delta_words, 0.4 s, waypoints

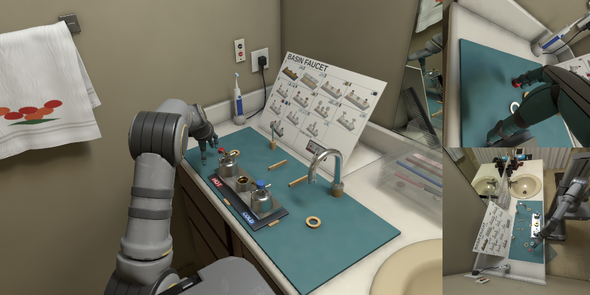R -103 569 853, 0 100 0, 28 0 96, 81, tips 15 -8 104, 20 89 104, 5 90 105. Base. Camera 630, -6 54 84, 99 11 0

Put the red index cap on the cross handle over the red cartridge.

R right 13 up 10 away 31 close 23t498514500i500483501m500486500 B500500500
